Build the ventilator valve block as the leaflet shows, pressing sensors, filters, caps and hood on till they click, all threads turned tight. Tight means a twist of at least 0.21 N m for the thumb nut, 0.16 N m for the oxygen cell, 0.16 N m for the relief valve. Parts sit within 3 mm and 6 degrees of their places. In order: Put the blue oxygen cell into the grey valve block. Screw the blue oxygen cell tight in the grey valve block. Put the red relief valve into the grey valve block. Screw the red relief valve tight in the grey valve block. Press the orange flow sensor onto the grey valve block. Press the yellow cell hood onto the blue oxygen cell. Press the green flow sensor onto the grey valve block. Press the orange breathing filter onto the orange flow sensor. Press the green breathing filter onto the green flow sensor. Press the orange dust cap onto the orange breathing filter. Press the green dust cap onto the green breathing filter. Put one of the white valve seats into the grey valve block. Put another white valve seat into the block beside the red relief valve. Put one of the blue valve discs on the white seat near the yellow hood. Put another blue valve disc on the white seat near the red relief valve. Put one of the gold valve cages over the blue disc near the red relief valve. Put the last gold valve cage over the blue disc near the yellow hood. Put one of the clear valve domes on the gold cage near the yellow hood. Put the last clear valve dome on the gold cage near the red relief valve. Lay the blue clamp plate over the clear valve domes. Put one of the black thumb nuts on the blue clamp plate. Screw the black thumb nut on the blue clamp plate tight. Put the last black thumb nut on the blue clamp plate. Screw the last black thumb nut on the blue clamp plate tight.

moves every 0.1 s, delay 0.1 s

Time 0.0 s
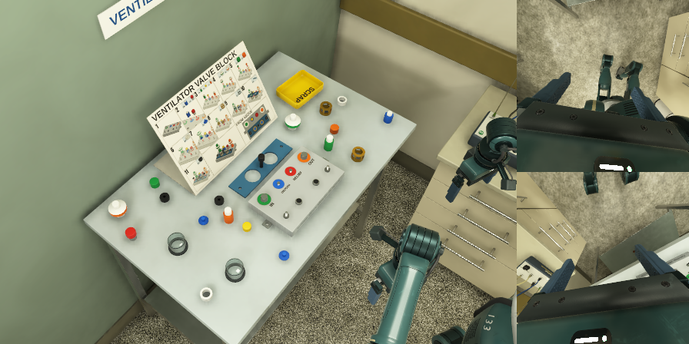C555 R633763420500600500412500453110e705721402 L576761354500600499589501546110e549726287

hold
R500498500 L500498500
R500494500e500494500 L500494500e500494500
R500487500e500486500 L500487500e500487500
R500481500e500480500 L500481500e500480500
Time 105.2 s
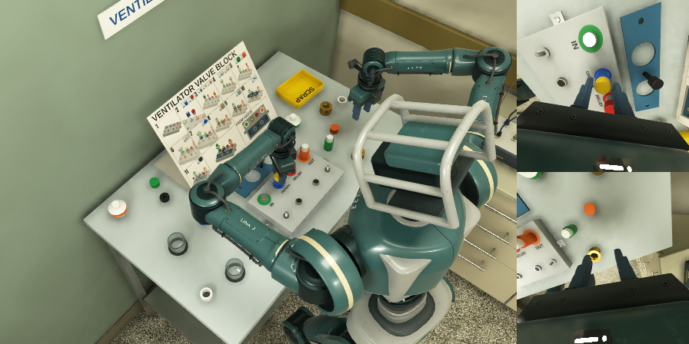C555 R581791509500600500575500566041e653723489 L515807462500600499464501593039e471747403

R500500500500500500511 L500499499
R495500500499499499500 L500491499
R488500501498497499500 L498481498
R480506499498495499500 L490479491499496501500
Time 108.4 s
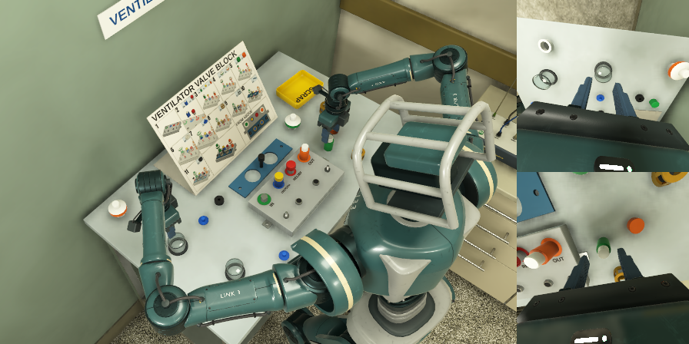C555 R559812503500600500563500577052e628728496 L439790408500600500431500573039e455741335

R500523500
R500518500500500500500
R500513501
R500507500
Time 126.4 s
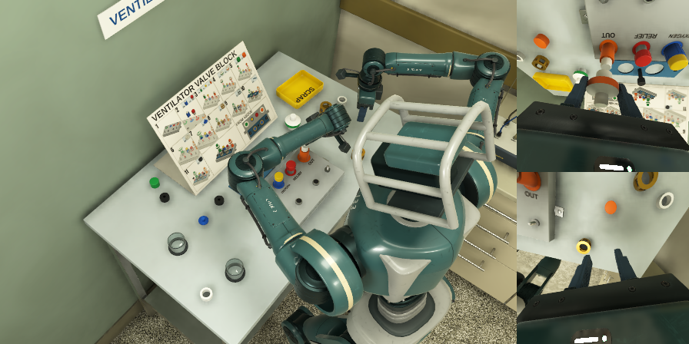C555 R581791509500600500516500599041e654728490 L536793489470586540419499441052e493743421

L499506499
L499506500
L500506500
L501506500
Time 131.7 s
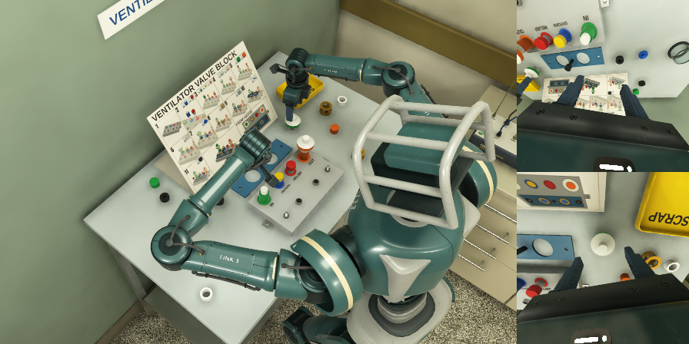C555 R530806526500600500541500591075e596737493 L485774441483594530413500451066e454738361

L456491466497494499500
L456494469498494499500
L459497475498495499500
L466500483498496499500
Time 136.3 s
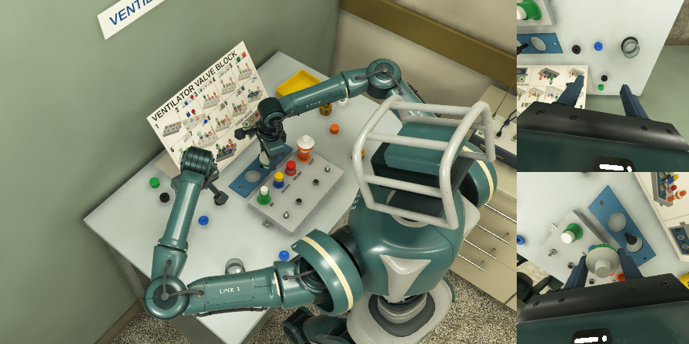C555 R506793458498600500454499589052e579726481 L457772425483596524419500441066e454740341

R492497461500486499500
R495503471500489499500
R497508482500493499500
R498507491
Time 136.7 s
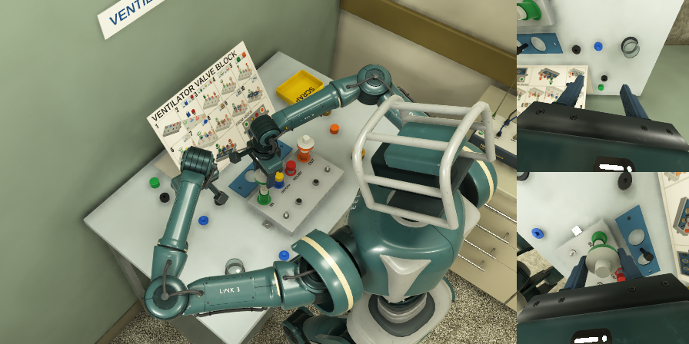C555 R504795447500600500442500581052e573726476 L457772425483596524419500441066e454740341

R499503497500499500500
R500500500
hold
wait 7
R501501500
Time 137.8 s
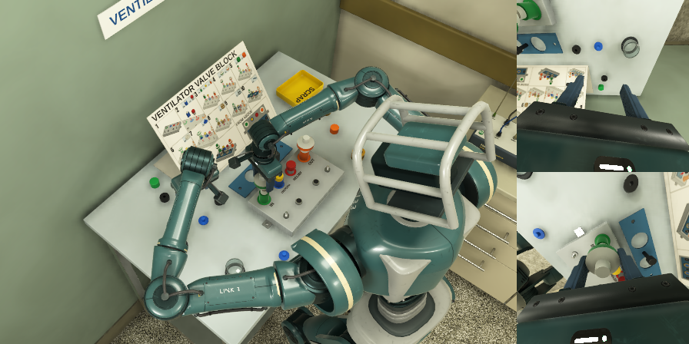C555 R504795447500600500442500581052e572727476 L457772425483596524419500441066e454740341

R502503501
R503505501500500499500
R502505501
R501506500
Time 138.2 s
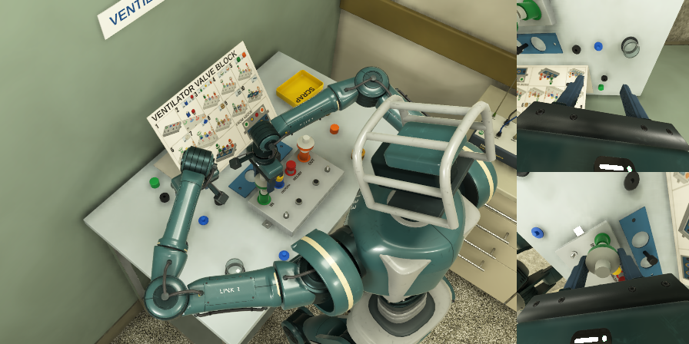C555 R505797447501600500442500581052e573727477 L457772425483596524419500441066e454740341

R500506500
R500506499
R500505499
R500506500
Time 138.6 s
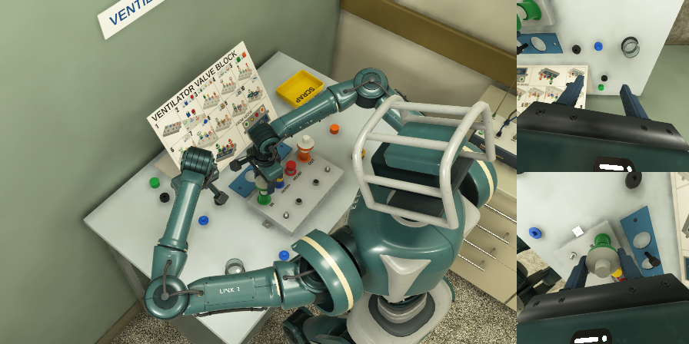C555 R505799447501600500442500581052e572728477 L457772425483596524419500441066e454740341

R500506500
R500506500
R500506500
R500506500
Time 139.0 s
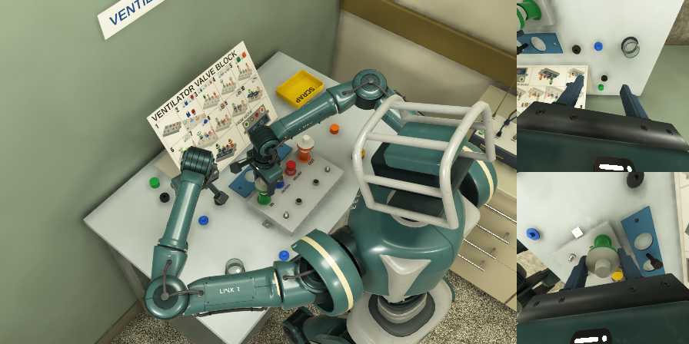C555 R505802447501600500442500581052e572730477 L457772425483596524419500441066e454740341

R500506500
R500504500
R500502500
R500500500
hold
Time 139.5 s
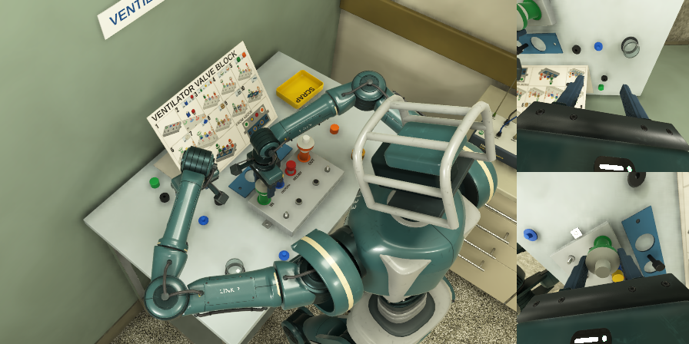C555 R505803447501600500442500581052e572731477 L457772425483596524419500441066e454740341

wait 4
R500505500
R500509500
R500513500
R500516500
hold
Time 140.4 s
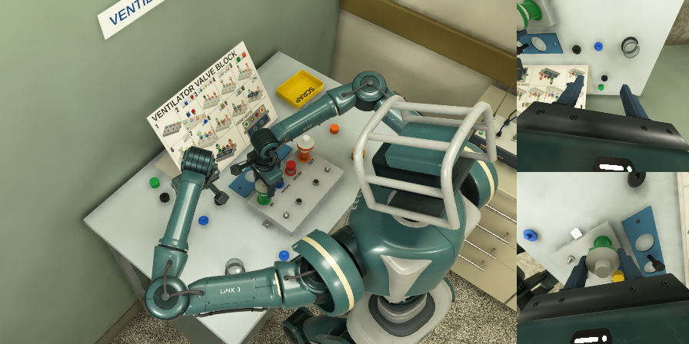C555 R505803447500600500442500581052e572731477 L457771425483596524419500441066e454739341

hold
hold
R500509501
R500503501
R500500500
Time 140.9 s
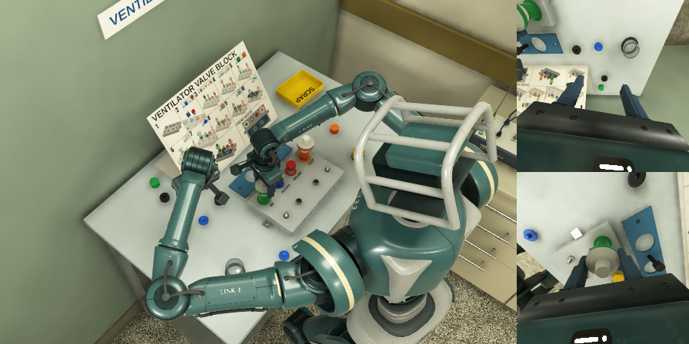C555 R505803447501600500442501581052e572731477 L457772425483596524419500441066e454740341

R500497500
hold
hold
R500500500
hold
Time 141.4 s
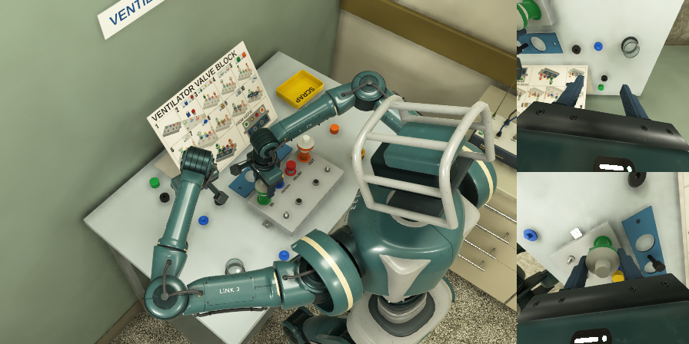C555 R505803447501600500442501581052e572731477 L457772425483596524419500441066e454740341

hold
hold
R500500500500500500514
hold
hold
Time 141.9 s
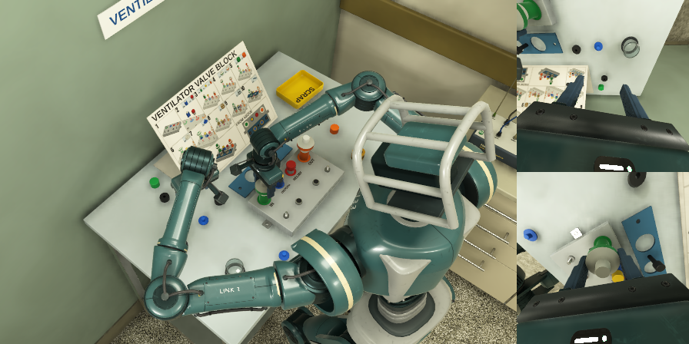C555 R505803447500600500442501581062e572731477 L457772425483596524419500441066e454740341

hold
R500496500
R501485500
R501473501500500500486
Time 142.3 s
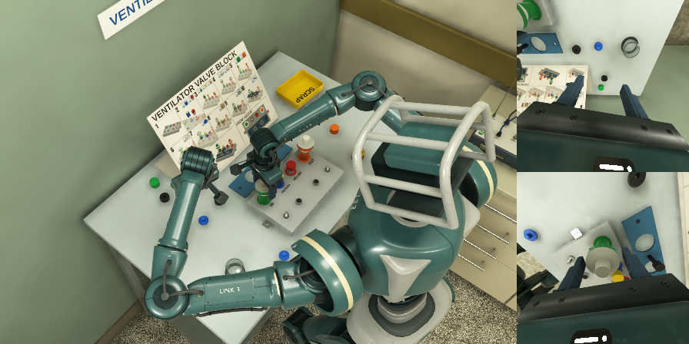C555 R505802447500600500442501581066e572730477 L457772425483596524419500441066e454740341

R503464502500499500500
R508466508499497502500
R521479521497492504500
R533493533496488505500
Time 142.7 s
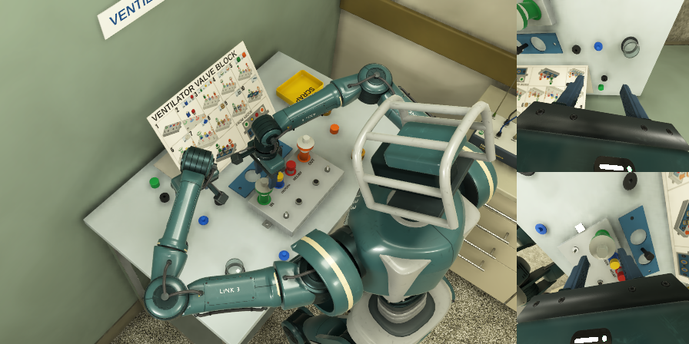C555 R509788451498600498437500578052e579724481 L457772425483596524419500441066e454740341

R538501539496488504500
R537502540497490503500
R535500542499493500500
R534497545501495499500
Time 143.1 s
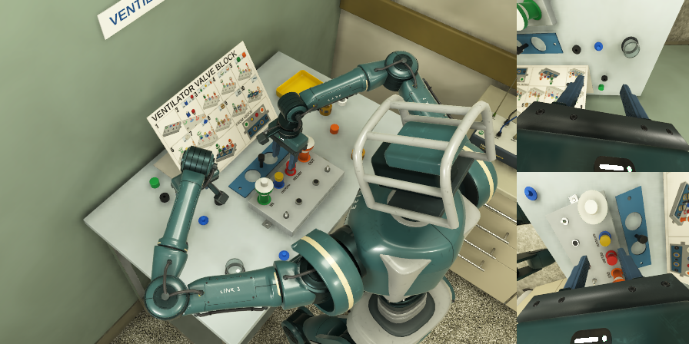C555 R522788465493600493427500569052e600726492 L457772425483596524419500441066e454740341

R533496546502497497500
R532496546503499497500e532496506
R532500546504500497500
R533505546504500497500
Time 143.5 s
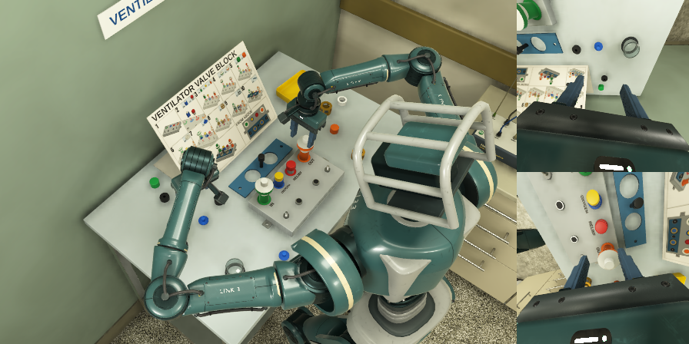C555 R538787487497600497425499566052e615726495 L457772425483596524419500441066e454740341

R533513543503499497500
R532519541502499498500
R531526538501498499500
R530530535
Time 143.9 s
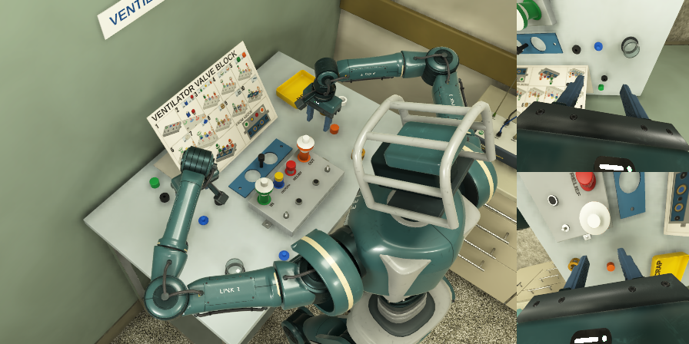C555 R551794504499600500423500564052e626731497 L457772425483596524419500441066e454740341

R528534533500499499500
R525534529
R521532525e510511500
R517528520501499500500
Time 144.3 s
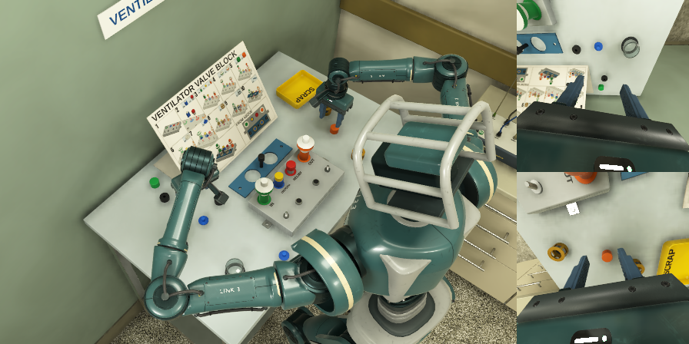C555 R561807515500600499423500564052e633737497 L457772425483596524419500441066e454740341

R513522516
R508515510
R504507505
hold
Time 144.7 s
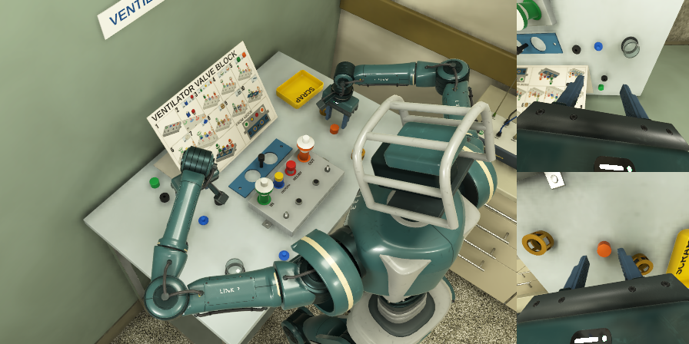C555 R566815521500600500422500563052e635740497 L457772425483596524419500441066e454740341

hold
hold
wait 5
R498506501
R497513501499501500500
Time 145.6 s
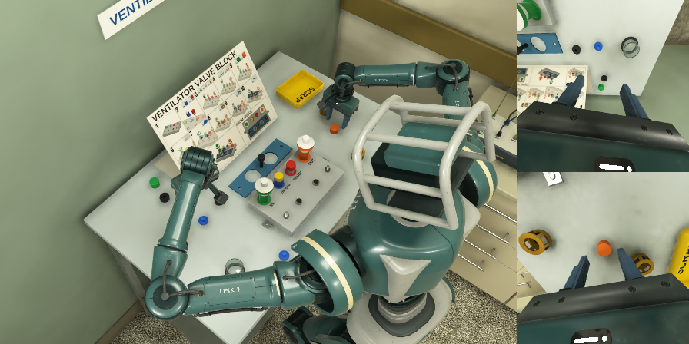C555 R566815521500600500422500563052e634740497 L457772425483596524419500441066e454740341

R498518501
R500519500500500500500
R500517500
R500513500
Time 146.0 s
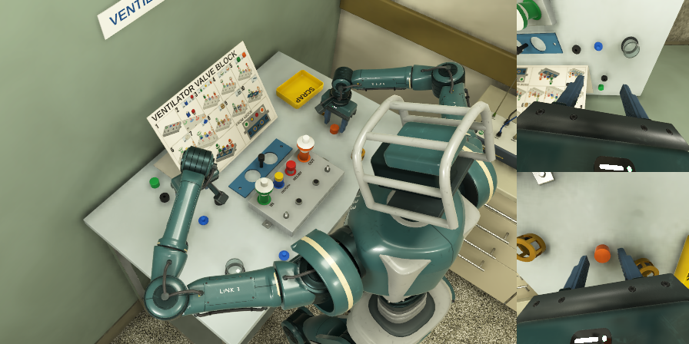C555 R565823521500600500423500563052e632744497 L457772425483596524419500441066e454740341

R500507500
hold
hold
R500500500500500500466
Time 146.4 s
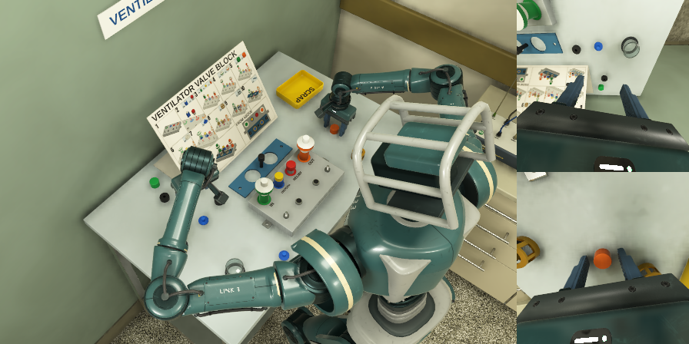C555 R565825521500600500423500563052e632744497 L457772425483596524419500441066e454740341

hold
hold
hold
hold
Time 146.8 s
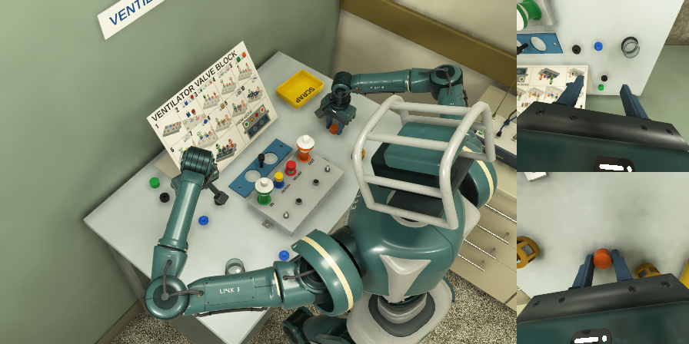C555 R565825521500600500423500563029e632744497 L457772425483596524419500441066e454740341

hold
hold
hold
R499491499
R498481498
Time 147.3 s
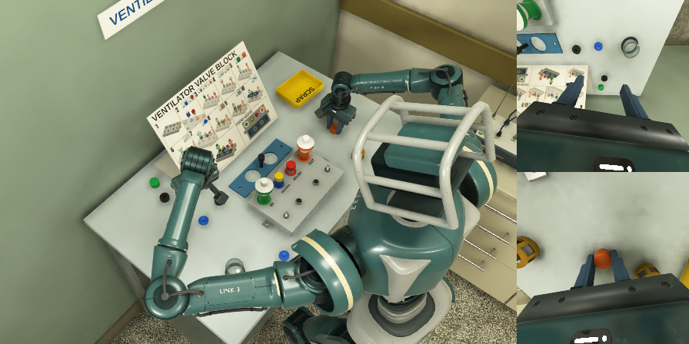C555 R565823521500600500423500563028e632744497 L457772425483596524419500441066e454740341

R496472493500502500500
R493468487500505500500
R489465480501510499500
R487465475502514498500e494479499
